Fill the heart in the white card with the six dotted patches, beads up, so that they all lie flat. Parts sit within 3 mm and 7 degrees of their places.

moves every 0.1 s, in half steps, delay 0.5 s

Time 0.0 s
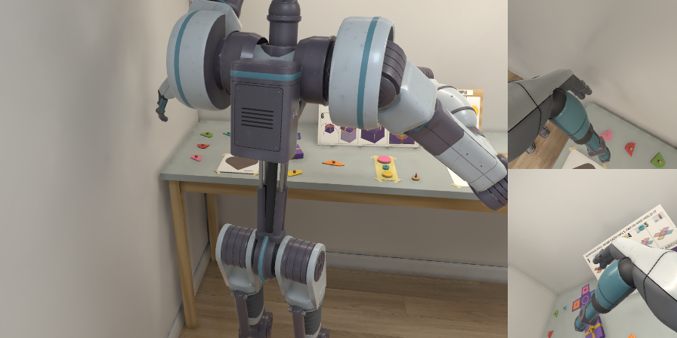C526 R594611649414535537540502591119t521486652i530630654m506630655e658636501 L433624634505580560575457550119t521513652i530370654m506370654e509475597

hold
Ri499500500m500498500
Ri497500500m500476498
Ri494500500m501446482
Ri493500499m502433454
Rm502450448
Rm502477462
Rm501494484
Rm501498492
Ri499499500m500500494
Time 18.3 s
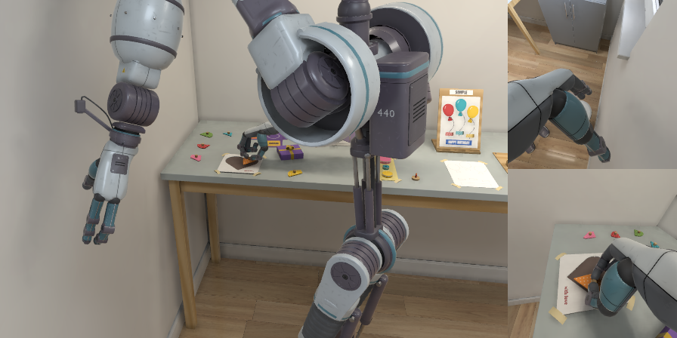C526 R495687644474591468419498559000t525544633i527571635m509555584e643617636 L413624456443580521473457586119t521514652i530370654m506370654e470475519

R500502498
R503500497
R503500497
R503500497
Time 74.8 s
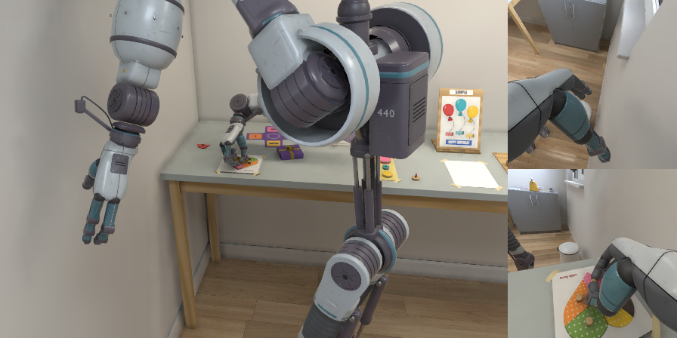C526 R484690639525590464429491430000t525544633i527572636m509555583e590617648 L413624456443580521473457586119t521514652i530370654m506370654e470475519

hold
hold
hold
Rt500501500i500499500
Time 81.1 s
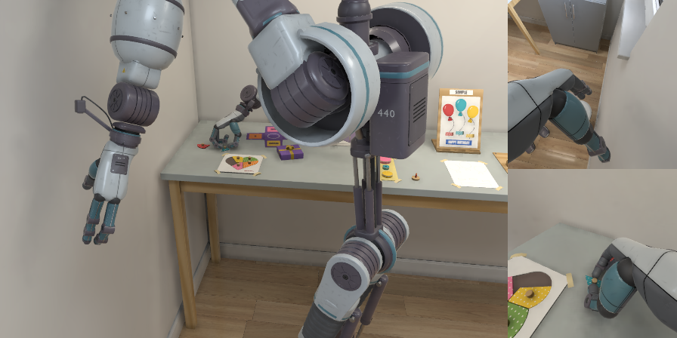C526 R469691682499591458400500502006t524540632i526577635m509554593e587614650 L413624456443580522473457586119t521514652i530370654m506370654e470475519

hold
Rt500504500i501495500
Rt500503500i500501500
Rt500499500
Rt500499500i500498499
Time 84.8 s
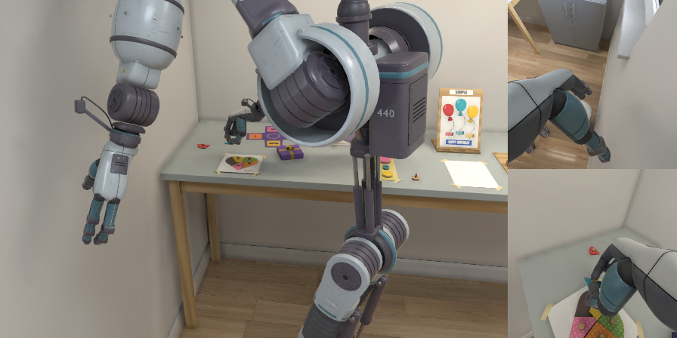C526 R477673653462590480454500589000t524544633i527571635m509556579e624603651 L413624456443580522473457586119t521514652i530370654m506370654e470475519

R503530487501520498500
R501522496501514498500i501495498
R500516498500510498500t501503500i501497499
R500508500t500502500m500499502
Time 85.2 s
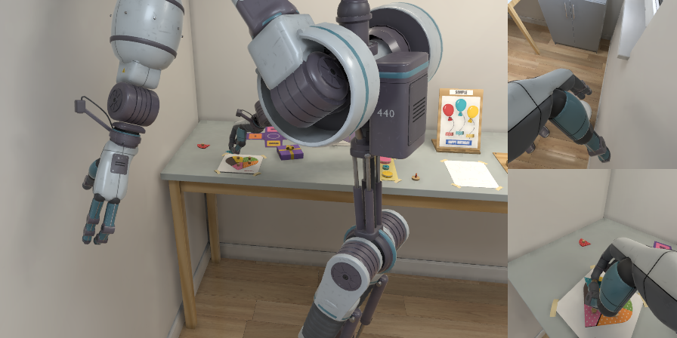C526 R478679647458590491478500598000t524544633i527571635m509556579e621614647 L413624456443580522473457586119t521514652i530370654m506370654e470475519

Rm500499503
Rm500499504
hold
R498500500502502500500
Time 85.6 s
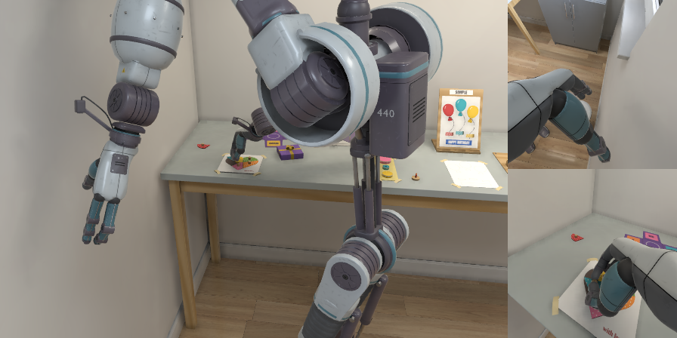C526 R479685645457590497492499600000t524544633i527571636m509556579e617620644 L413624456443580521473457586119t521514652i530370654m506370654e470475519

R498502500504508499500
R496504501506514499500
R496512501506516501500
R497518503508516500500t501503498
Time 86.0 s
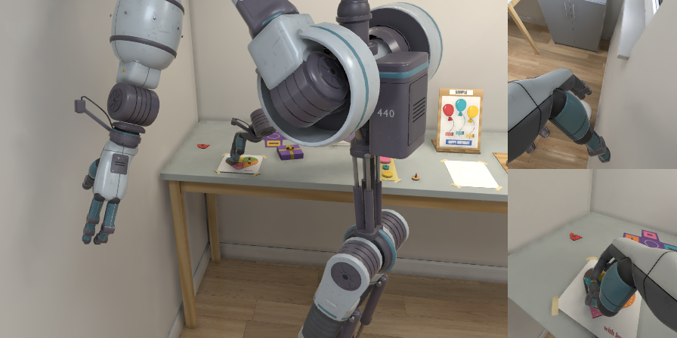C526 R479685645457590497493500600000t524544633i528571636m509555582e616621644 L413624456443580521473457586119t521514652i530370654m506370654e470475519

R498520500510510500500t501502499
R500516498510504500500t501503499
R500514498506500501500t501502499
R500510500
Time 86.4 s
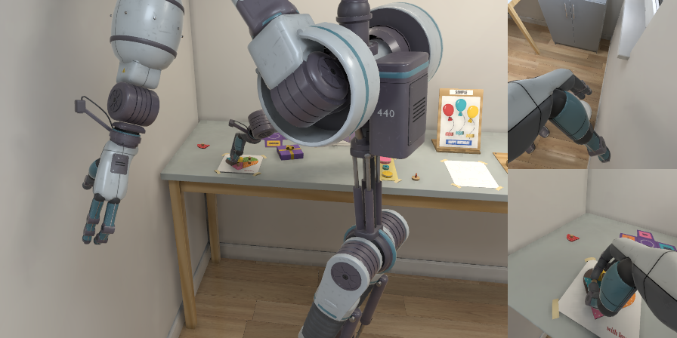C526 R478686645458591503500497600000t524544633i528571636m509555583e614624643 L413624456443580521473457586119t521514652i530370654m506370654e470475519

R500506500
hold
R500502498
hold
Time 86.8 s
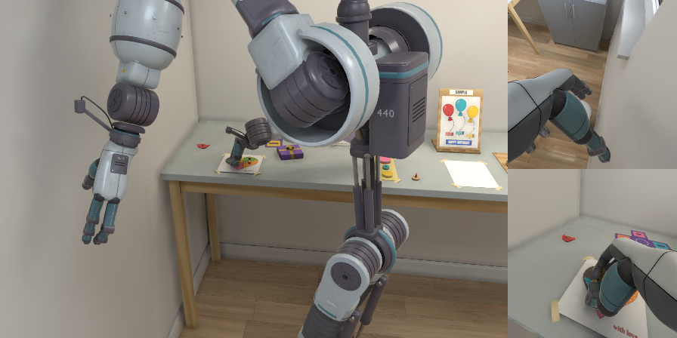C526 R478689645458590511506491599000t525544633i528571636m509555583e611628640 L413624456443580521473457586119t521514652i530370654m506370654e470475519

R501502496
R501500496
R500500498496500499500
R500502500490500500500e502490508
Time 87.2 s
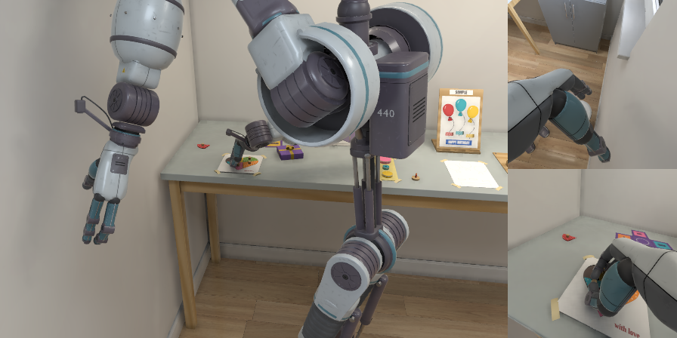C526 R478691645458590511506490599000t525544633i528571636m509555583e611629639 L413624456443580521473457586119t521514652i530370654m506370654e470475519

R500504502486500501500
R500504502485500499500
R499504502
hold
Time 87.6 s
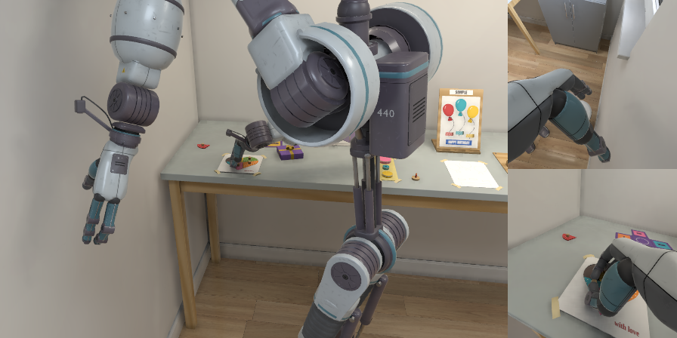C526 R478691645458590511506490599000t525544633i528571636m509555583e611629639 L413624456443580521473457586119t521514652i530370654m506370654e470475519

hold
R500500502t500503499i500496498
Ri500497498m500500499
Rt500501500i500499500
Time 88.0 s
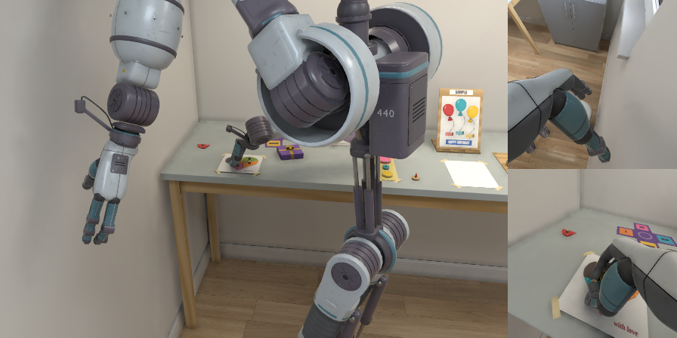C526 R478691645458591503506500600000t525544633i528571636m509555583e611628641 L413624456443580522473457586119t521514652i530370654m506370654e470475519

R500498500t500499500i501500500m500500501
Ri500501500m500500501
Rt500499500i500501500
Rt501499500i500502500
Rt500497500i500503500
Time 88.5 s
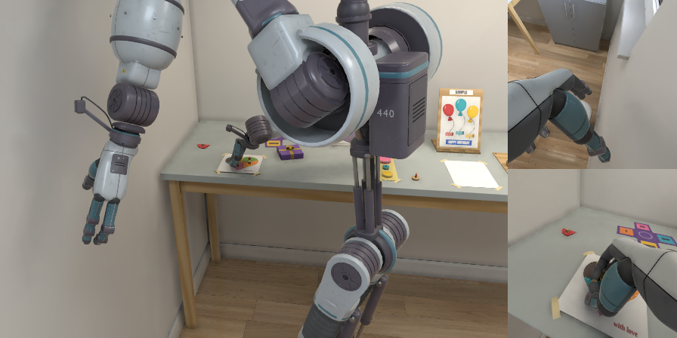C526 R478691645458591502506500600000t525544633i527571636m509555583e612627641 L413624456443580521473457586119t521514652i530370654m506370654e470475519

Rt500496500i500504500
Ri499504500m500500503
Rt499499500m500499506
Rm500500507
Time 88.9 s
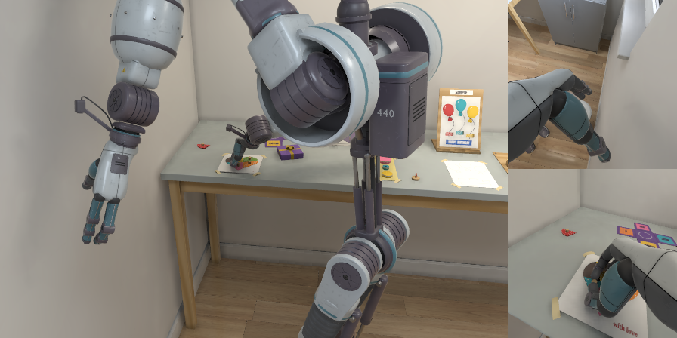C526 R478691645458591503506500600001t525542633i527572636m509555583e612627641 L413624456443580521473457586119t521514652i530370654m506370654e470475519

Rm500500506
Ri500500499
hold
hold
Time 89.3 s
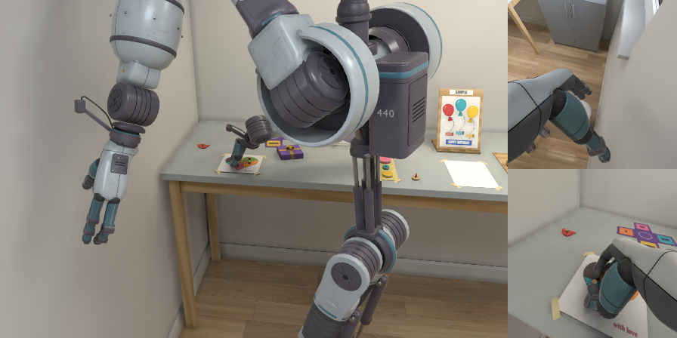C526 R478691645458591503506500600006t525539633i527576636m509555584e612627641 L413624456443580521473457586119t521514652i530370654m506370654e470475519

R500496500m499500501
R500490500
R500482500m500500501
R498476500
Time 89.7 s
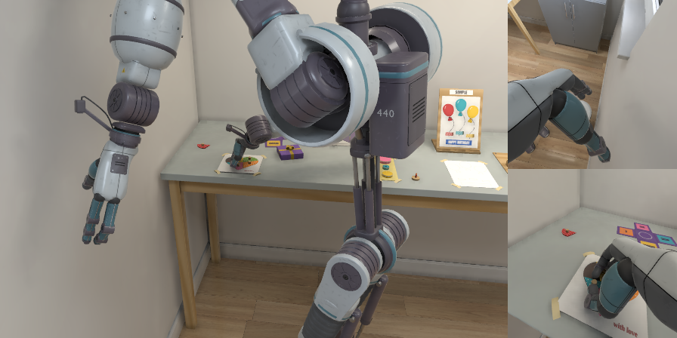C526 R478691645458591503506500600006t524539633i527577635m509554592e612627641 L413624456443580521473457586119t521514652i530370654m506370654e470475519

R499468504500494500500
R498460511500490500500
R493450530500486500500e514456523
R485444551498482500500
R479444577498478500500
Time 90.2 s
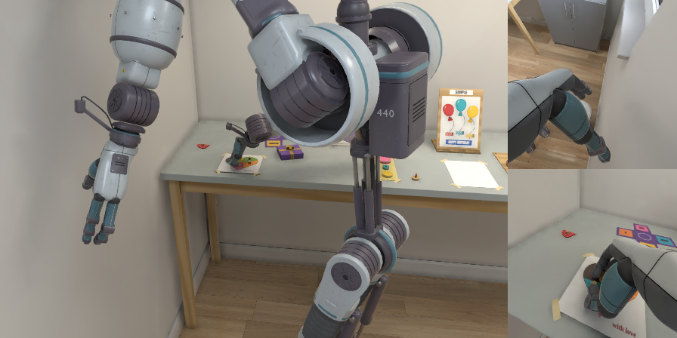C526 R478689645458591503506500600006t524539633i527577635m508554593e612627641 L413624456443580521473457586119t521514652i530370654m506370654e470475519

R478458589498474500500
R475470603500474502500
R472482605500476502500e500462518
R472498607499476502500e490470517
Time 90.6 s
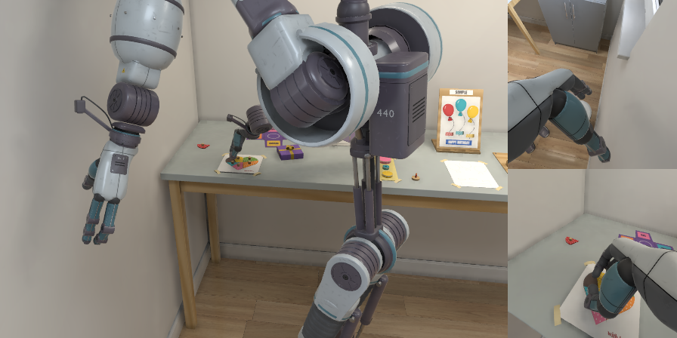C526 R477681647458591500499499600006t524539633i527577635m509554593e613622644 L413624456443580522473457586119t521514652i530370654m506370654e470475519

R472510605499476502500e482478512
R476524596500478502500e478490509
R479528583501480504500e473496506
R485536565500484502500
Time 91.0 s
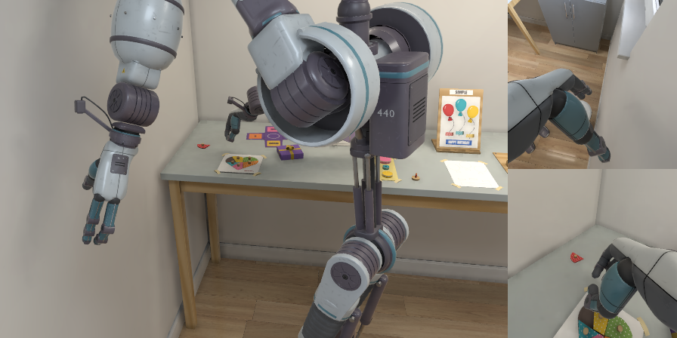C526 R472671665459591492482500598006t524539633i527577635m509554593e616611649 L413624456443580522473457586119t521514652i530370654m506370654e470475519

R486526553500488502500
R492520535500492502500
R495514522500496502500
hold
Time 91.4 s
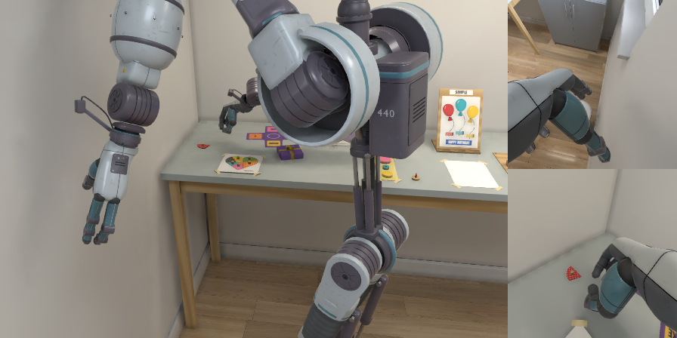C526 R466672686460590485465500594006t524539633i527577635m509554593e612606652 L413624456443580522473457586119t521514652i530370654m506370654e470475519

hold
R500502500
hold
hold
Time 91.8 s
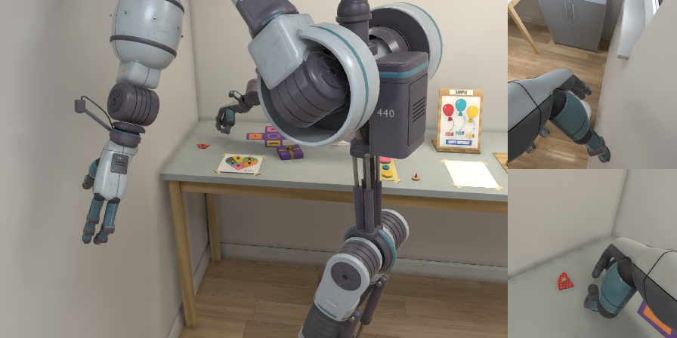C526 R463678697461590480456501590006t524539633i527577635m509554593e606607653 L413624456443580521473457586119t521514652i530370654m506370654e470475519

R491502496
R481502490500498498500
R468502485
R457504482
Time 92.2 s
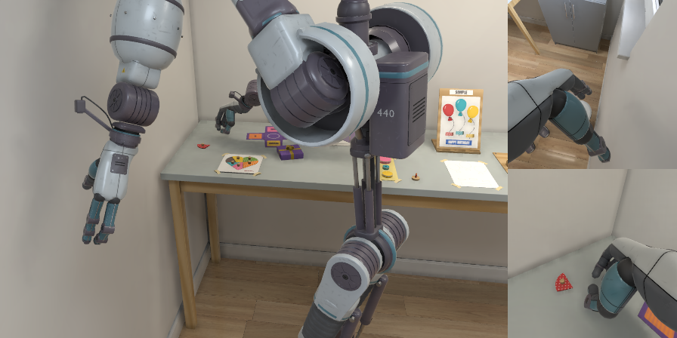C526 R463679699460590480455500589006t524539633i527577635m509554593e605607653 L413624456443580521473457586119t521514652i530370654m506370654e470475519

R442510473
R433514469e442520491
R442522473e448518490
R459530481e460520489
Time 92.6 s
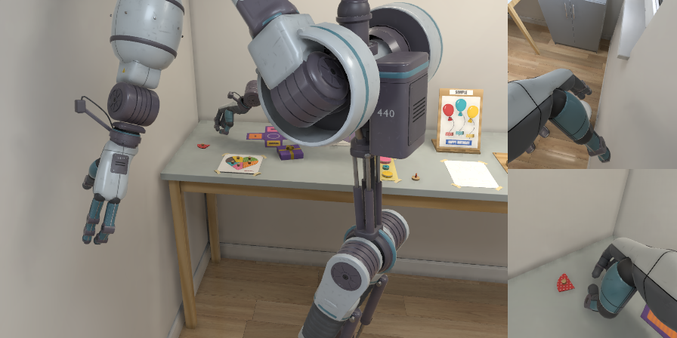C526 R461679698461590480455500589006t524539633i527577635m509554593e604608652 L413624456443580521473457586119t521514652i530370654m506370654e470475519

R479538491e475520490
R493538496
R500528502
R500522498
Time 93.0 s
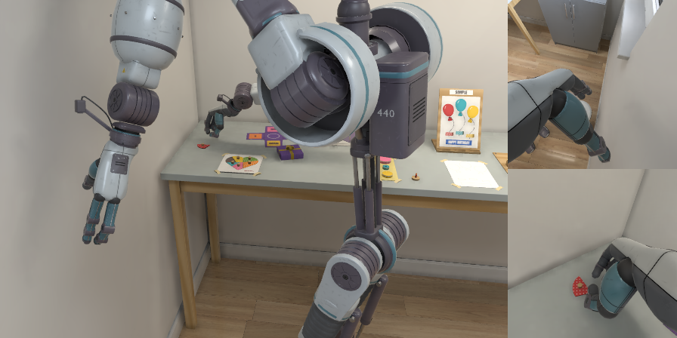C526 R450681692461590479455501589006t524539633i527577635m509554593e594611651 L413624456443580521473457586119t521514652i530370654m506370654e470475519

R500516498
R500510500
Rt500500501
hold
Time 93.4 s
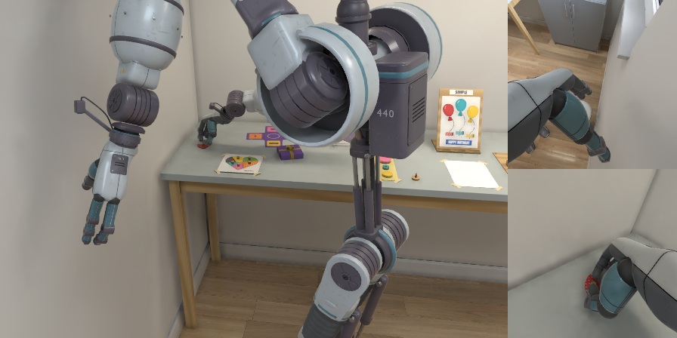C526 R444688690462590480455501589006t524539633i527577635m509554593e587615649 L413624456443580521473457586119t521514652i530370654m506370654e470475519

hold
Rt499499501
hold
hold
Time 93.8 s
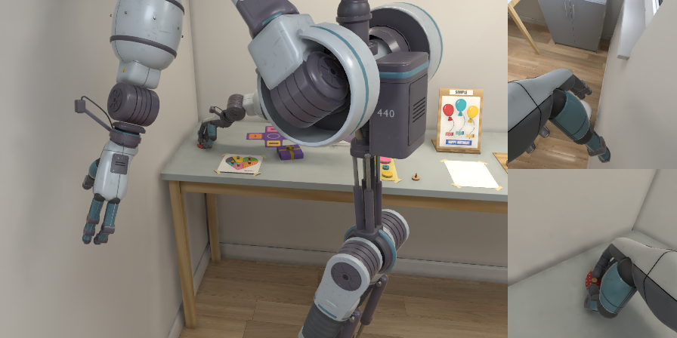C526 R444691690461590480455501589006t524539632i527577635m509554593e587617648 L413624456443580522473457586119t521514652i530370654m506370654e470475519

hold
Rt499501501i500498500
Rt499504501i500496501
hold
Ri500498500
Rt500503500i500501499
hold
Rt500503500i500501500
hold
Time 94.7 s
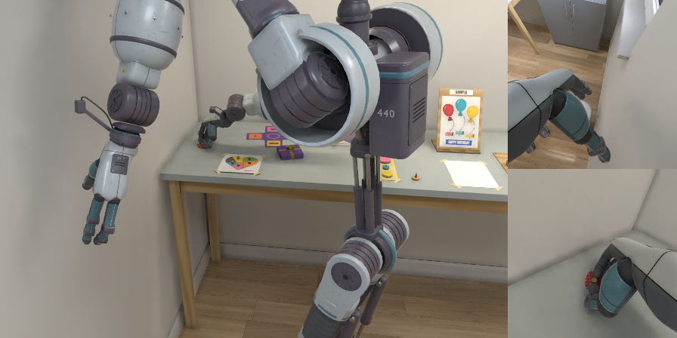C526 R444691690461590480455501589003t525541633i527576635m509554593e587617648 L413624456443580521473457586119t521514652i530370654m506370654e470475519

Rt499498500i500499500
Rt499500499i500497499m500500497
Rt500502499i501495498m500499496
Rt500503499
Rt500504499m500500496
Ri501496499m500500496
Rm500500496
Rm500500496
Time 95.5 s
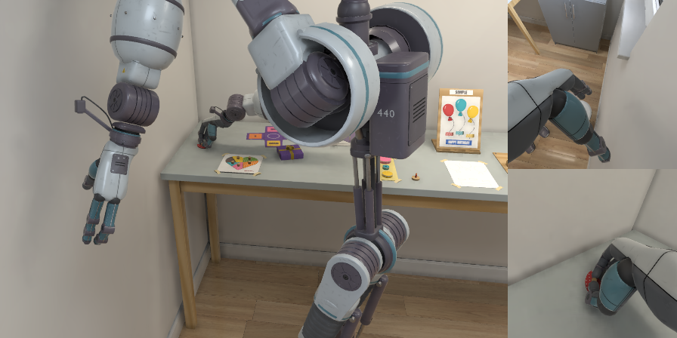C526 R444691690461590480455500589000t525545632i527575635m509554593e587617648 L413624456443580522473457586119t521514652i530370654m506370654e470475519

Ri500495498m500500496
R501502498
R501494498t500504499m500500496
R501484498
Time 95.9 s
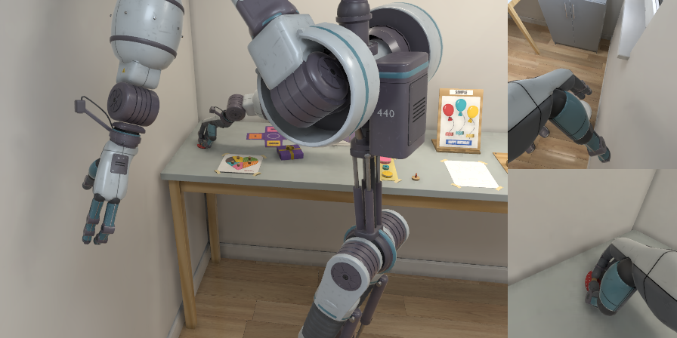C526 R444692690461590480455501589000t525547632i527574635m509554587e587617648 L413624456443580522473457586119t521514652i530370654m506370654e470475519

R500468500502506500500t500503499i500497499m500501497
R503458497500512500500t500501499i500499499m500502499
R509452486500520500500m500501502
R517450477500528500500i500498499m500500503
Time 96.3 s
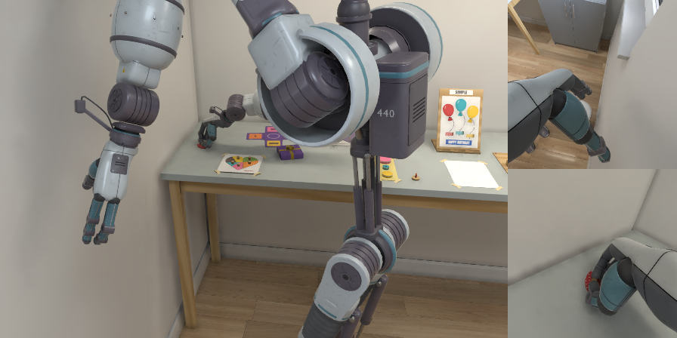C526 R444691690461590480455501589000t525547632i527574635m509554582e587617648 L413624456443580522473457586119t521514652i530370654m506370654e470475519

R527448465500532500500t500502499e527498502
R536452454500536500500t501503499i501497499m500501500e529498501
R542460445500536500500i501496498m500501498
R547472439500536500500t501504499
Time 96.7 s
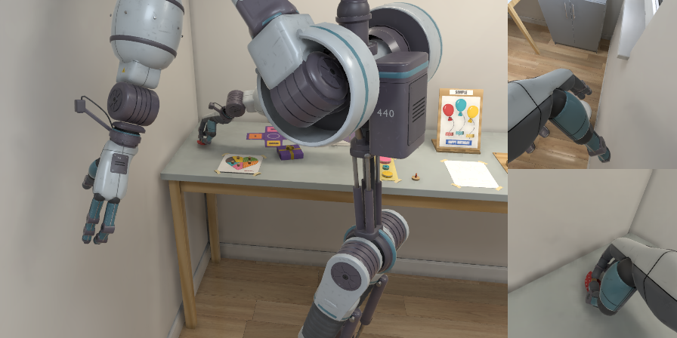C526 R444686689460590482459500591000t524546633i527574635m509555579e589616649 L413624456443580522473457586119t521514652i530370654m506370654e470474518

R549482439500538498500i501495498m500500498
R549494437500538498500e507520488
R548506435500536498500e503522487
R549518437500536498500t500505498e498530482
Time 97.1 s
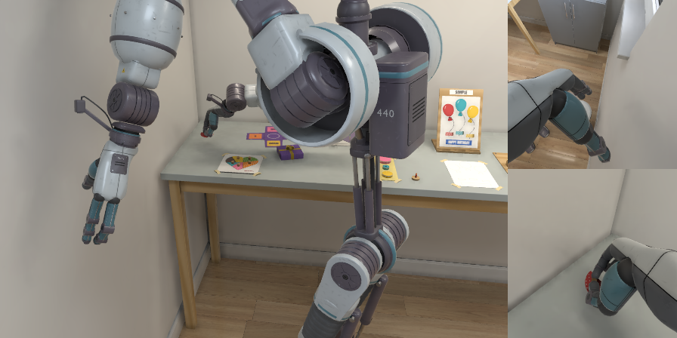C526 R450675683457590491480500598000t524546632i527574635m509555582e594616649 L413624456443580522473457586119t521514652i530370654m506370654e470474518

R547532439500538498500e490540476
R541538447500536498500e485542473
R534544453500532498500e483542471
R530544460500530498500e481540474
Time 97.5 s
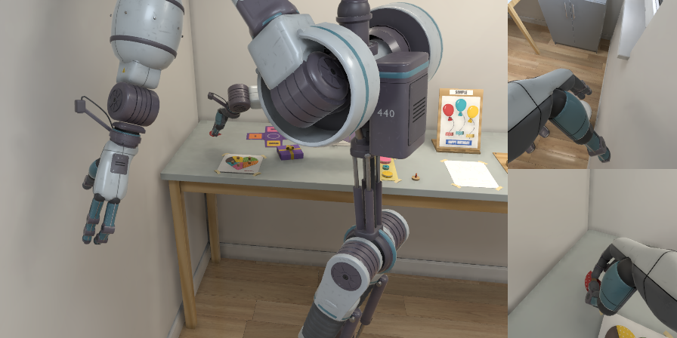C526 R460670671455589503507500600000t525546633i527573635m509556579e599619647 L413624456443580522473457586119t521514652i530370654m506370654e470475518

R522542470500524498500
R514536480500520498500
R506526490500514498500t501503499i500496498
R501518496500508498500i500497498
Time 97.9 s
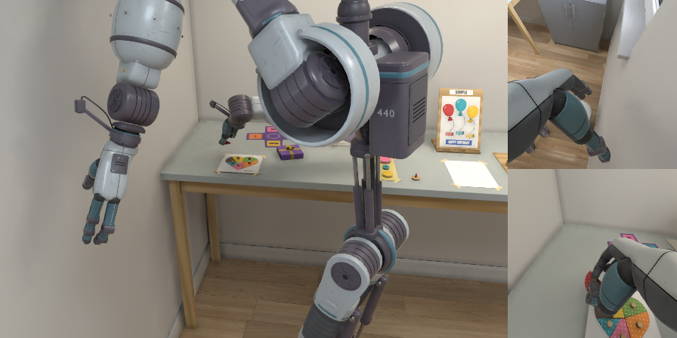C526 R470675659458589515533500594000t524547633i527573635m509556579e598627642 L413624456443580522473457586119t521514652i530370654m506370654e470475518

Rt501501500i500498499m500500501
R500504500m500499503
hold
Rm500499503
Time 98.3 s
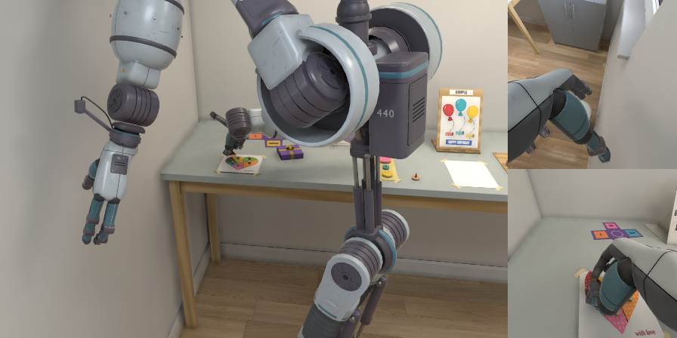C526 R475684653461590522550501587000t524547633i527573635m509556579e595634637 L413624456443580522473457586119t521514652i530370654m506370654e470475519

R500502498500500498500
R501510498500498492500
R502516500501498487500
R500516500503498487500
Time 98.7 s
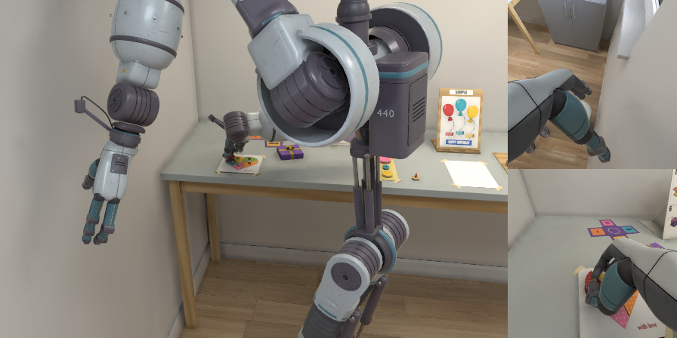C526 R475686653463590523553500585000t525546633i527574635m509556580e594636636 L413624456443580522473457586119t521514652i530370654m506370654e470475519

R498514500504500491500
R498512499
R500508500
R500504502
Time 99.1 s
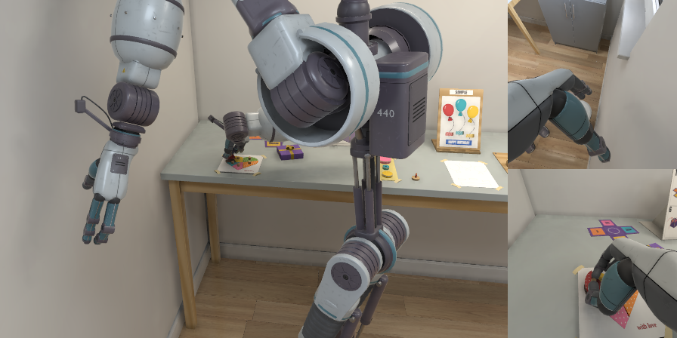C526 R476687652465591523552499585000t525546633i527574635m509555583e593636636 L413624456443580521473457586119t521514652i530370654m506370654e470475519

R500502500
hold
R498502499
R496500499
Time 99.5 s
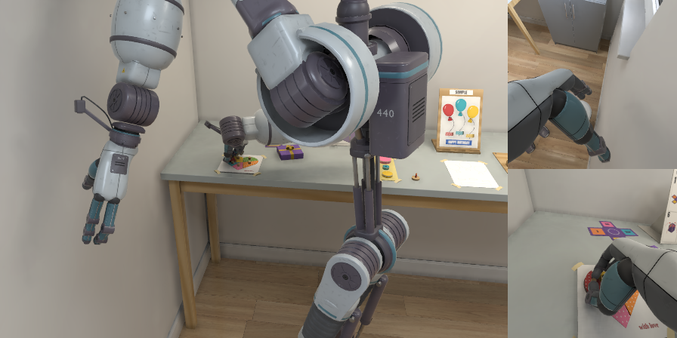C526 R476690652471592524552494585000t525546633i527574635m509555583e590637635 L413624456443580521473457586119t521514652i530370654m506370654e470475519

R495500497
R498502499497500505500e507494504
R502504500494500510500t500502499m500500501
R502504501493500512500
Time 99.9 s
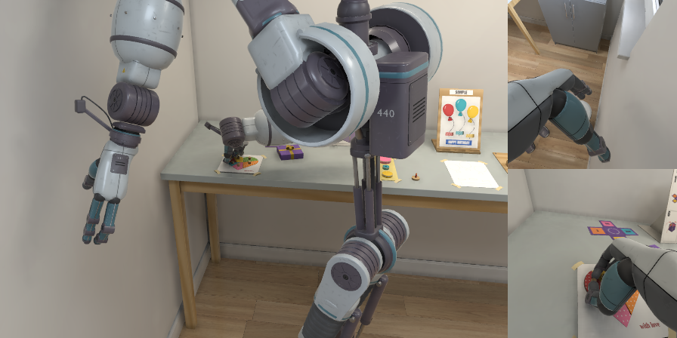C526 R476691652471592525552494585000t525546633i527574635m509555583e590637635 L413624456443580521473457586119t521514652i530370654m506370654e470475519

R502506500492500510500
R502504500
R502504500499498502500
Rt500502499m500500499
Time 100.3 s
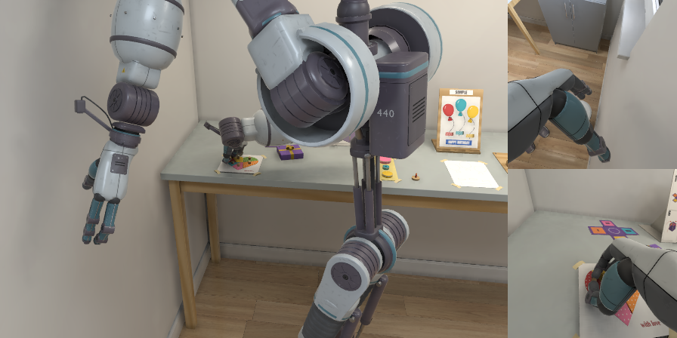C526 R475691652470592524552495585000t525546633i527574635m509555583e590637635 L413624456443580521473457586119t521514652i530370654m506370654e470475519

Rt500503499i500497499m500500498
Ri501496499m500501497
Rt501504498m500501497
Rt501505498i501495498m500501497
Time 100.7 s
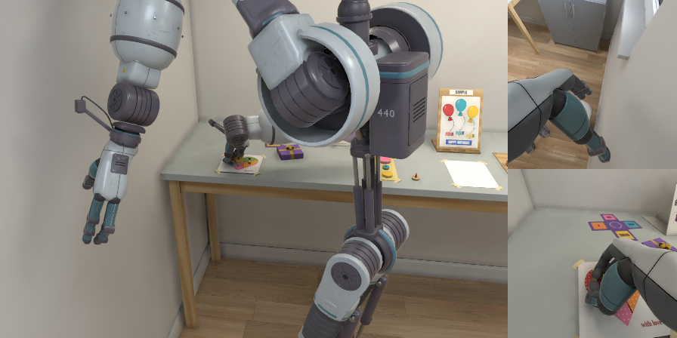C526 R475691652463591520552503585000t525546633i527574635m509555584e594637635 L413624456443580522473457586119t521514652i530370654m506370654e470475518

R500502500
R498500500
R498498500t500503499i500497499
Rt500501500i500499500
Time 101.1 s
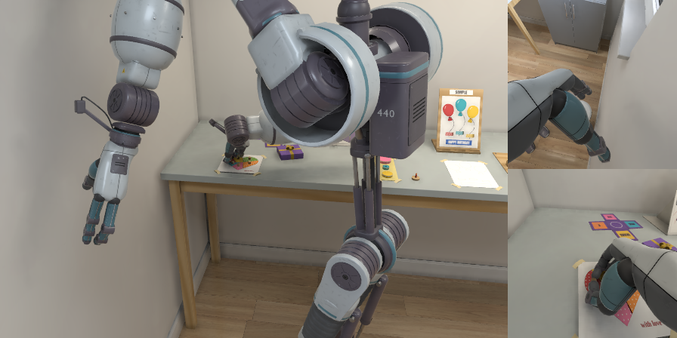C526 R475691652463591519552503586000t525546633i527574635m509555582e594636635 L413624456443580521473457586119t521514652i530370654m506370654e470475519

R500498500t500499500i500501500m500500501
R500498500
Rt500499500
Rt500498500i500501500
Rt501496500i500503500
Ri500504499
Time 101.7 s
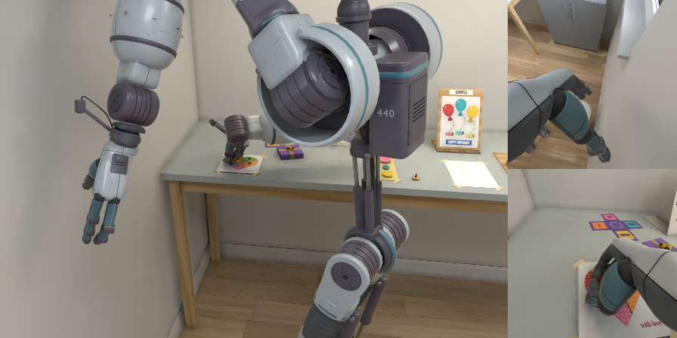C526 R475691652463591519552503586000t525546633i527574635m509556579e594636635 L413624456443580521473457586119t521514652i530370654m506370654e470475519

Rt500496500i500502500m500499503
Rm500499507
Rt499498500m500498509
Rt499499500m500499508
